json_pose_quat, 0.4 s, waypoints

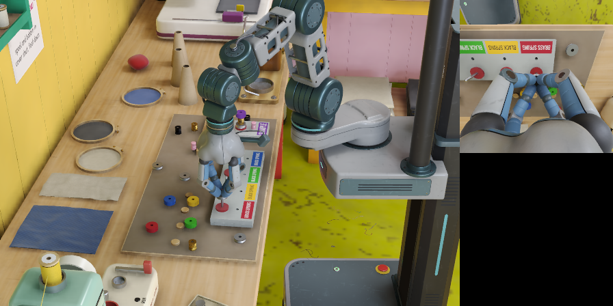R 432 359 88, 0 0 -100, 78 63 0, 8, tips 0 -14 156, 14 0 156, 0 13 156, -13 0 156. Base. Camera 366 1797 1096, 3 -84 -54, -100 -2 -1
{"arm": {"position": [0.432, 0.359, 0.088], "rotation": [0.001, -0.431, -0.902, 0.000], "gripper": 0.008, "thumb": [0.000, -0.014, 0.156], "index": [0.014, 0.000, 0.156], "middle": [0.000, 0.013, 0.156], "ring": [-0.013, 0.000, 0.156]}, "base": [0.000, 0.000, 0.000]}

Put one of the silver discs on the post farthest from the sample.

{"arm": {"position": [0.432, 0.359, 0.079], "rotation": [0.001, -0.431, -0.902, -0.001], "gripper": 0.000, "thumb": [0.000, -0.003, 0.150], "index": [-0.006, 0.000, 0.144], "middle": [0.000, -0.007, 0.144], "ring": [0.007, 0.000, 0.144]}}
